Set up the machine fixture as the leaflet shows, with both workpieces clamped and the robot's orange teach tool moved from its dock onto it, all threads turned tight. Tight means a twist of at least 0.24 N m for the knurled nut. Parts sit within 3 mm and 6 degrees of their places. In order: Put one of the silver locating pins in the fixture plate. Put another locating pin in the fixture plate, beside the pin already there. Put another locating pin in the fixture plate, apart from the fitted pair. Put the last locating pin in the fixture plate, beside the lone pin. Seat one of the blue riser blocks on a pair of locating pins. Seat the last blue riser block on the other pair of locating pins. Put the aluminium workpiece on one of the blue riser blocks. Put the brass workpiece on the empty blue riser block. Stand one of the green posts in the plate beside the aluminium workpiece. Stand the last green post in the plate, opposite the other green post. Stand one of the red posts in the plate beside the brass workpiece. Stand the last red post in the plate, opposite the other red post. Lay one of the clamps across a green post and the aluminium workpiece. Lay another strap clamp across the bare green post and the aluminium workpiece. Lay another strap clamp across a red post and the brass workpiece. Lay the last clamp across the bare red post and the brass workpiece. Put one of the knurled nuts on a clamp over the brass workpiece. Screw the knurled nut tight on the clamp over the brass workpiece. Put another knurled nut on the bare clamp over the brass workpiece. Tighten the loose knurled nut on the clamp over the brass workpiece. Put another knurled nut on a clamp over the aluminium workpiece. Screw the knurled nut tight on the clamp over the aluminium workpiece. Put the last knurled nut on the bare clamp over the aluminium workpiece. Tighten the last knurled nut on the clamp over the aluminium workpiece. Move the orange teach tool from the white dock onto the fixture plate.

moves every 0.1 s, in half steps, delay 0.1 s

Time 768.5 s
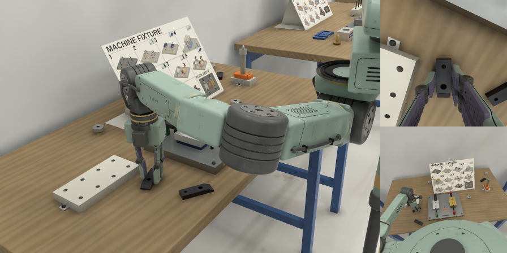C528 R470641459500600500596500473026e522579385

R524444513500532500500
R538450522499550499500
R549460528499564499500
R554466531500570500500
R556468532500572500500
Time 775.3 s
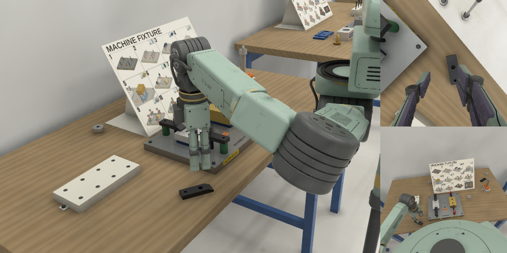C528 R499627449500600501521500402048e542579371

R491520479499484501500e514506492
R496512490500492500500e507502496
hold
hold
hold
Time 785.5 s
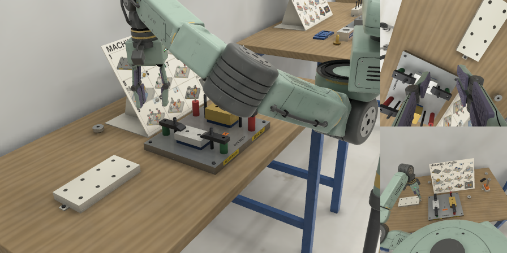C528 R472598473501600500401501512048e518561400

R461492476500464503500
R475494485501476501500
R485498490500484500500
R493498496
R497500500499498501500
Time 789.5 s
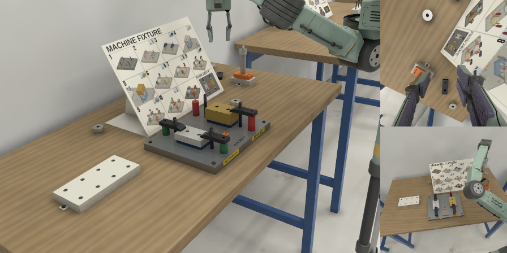C528 R524596607500600500400500510048e561559526

B501466490
B501470491
B501473491
B501475492
B501478493
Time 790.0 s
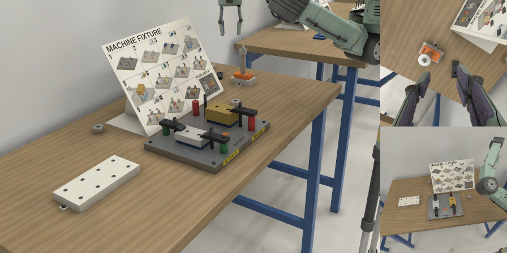C528 R536596626500600500401500513048e570559545

B501481494
B500484495
B500487496
B500491497
B500494498
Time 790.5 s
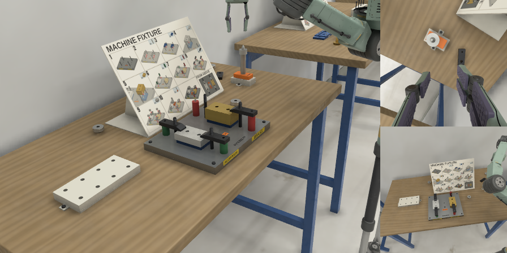C528 R542596636500600500401500515048e575559555

hold
hold
hold
hold
hold
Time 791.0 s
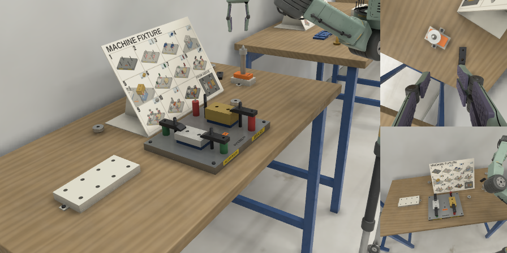C528 R543596637500600500401500515048e576559556

R497508500
R490520501
R482540501
R472558502
R462576503
R456592503
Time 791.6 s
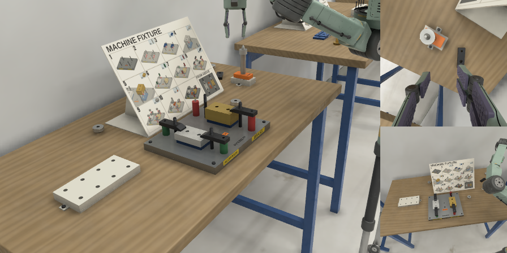C528 R540604637500600500401500515048e574562556

R452604505
R452602505
R456596503
R465584503
R476570504e484542504
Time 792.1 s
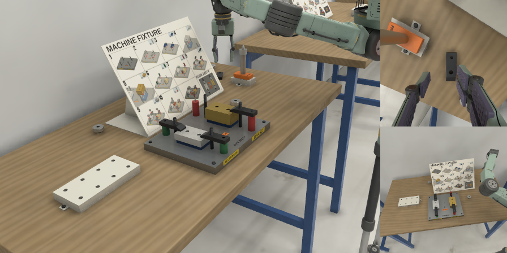C528 R527631638501600500401501516048e567576558

R486554503501498501471
R494538500
R499526499
hold
R500504500
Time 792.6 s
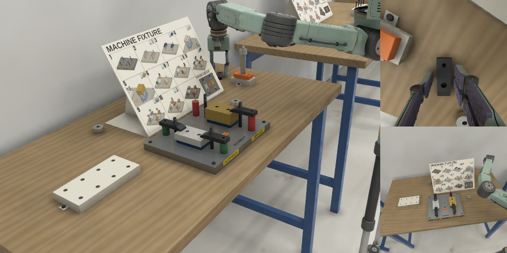C528 R524642639500600500401500515034e566581558

hold
hold
R500490500
R500478500
R499454499499502501500
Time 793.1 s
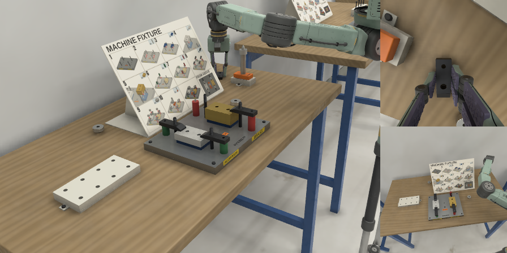C528 R524642639500600500401500515026e566581558

R499436496
R497414489500508500500
R496400476500514500500
R492396457500524500500
R489402439499534499500
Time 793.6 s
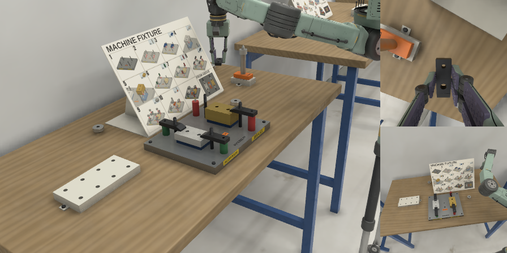C528 R524624636499600500402499520026e568573558

R485410426499542499500
R483416422500546500500
R484428416500550500500
R481440405499554499500
R480472398499558499500e517514457
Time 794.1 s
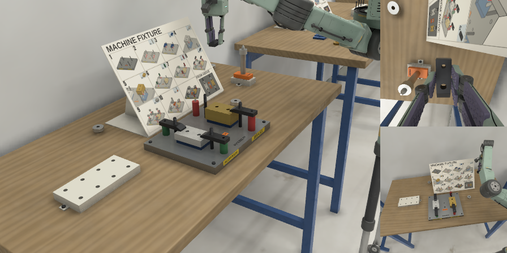C528 R520600615500600501419499559026e576566548

R476498391497564500500
R477516389500566500500
R477518389500566500500e528516445
R478520388499566501500e532504450
R477518389497566500500e529508458
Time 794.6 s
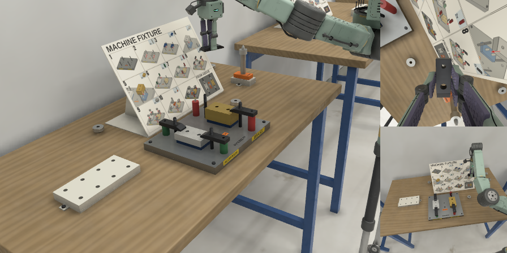C528 R513600586500600500464500593026e582571534

R477518389500566500500
R476520388500566500500e523512467
R477520386499566501500e525500471
R478518391499564501500e519504476
R480518395499562501500
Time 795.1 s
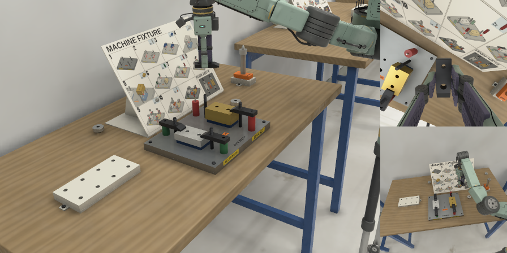C528 R508605560500600500517500599026e587573527

R481522405500556500500
R483528425497544500500
R490532449497532500500
R494528473499518501500
R497520486500510500500
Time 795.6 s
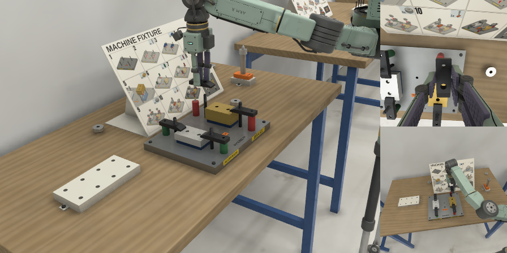C528 R503612539500600500557500582026e588578523

R499510496500504500500
hold
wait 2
R500500500
R503504500
R503508500
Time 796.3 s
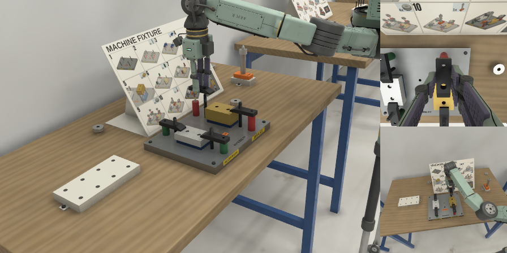C528 R503615537500600500561500580026e588579522

R503510500
R500510500
R500510500
R500510500
R500510500
